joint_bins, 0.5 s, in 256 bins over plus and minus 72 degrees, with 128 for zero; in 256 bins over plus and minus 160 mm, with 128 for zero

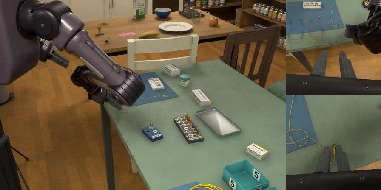R joints 0 50 -43 119 -24 -103 -38, 355 -306 32, 27 -64 -72, -93 -37 -2, 12. L joints 78 45 -101 131 -27 -26 -95, 368 -69 198, 28 -72 -64, -93 -37 0, 24. Torso joints 773. Camera -760 -753 731, 84 26 -48, 28 -96 -2

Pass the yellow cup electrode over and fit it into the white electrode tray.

75 126 200 144 142 168 104 28 117 91 123 101 137 118 124 55 129
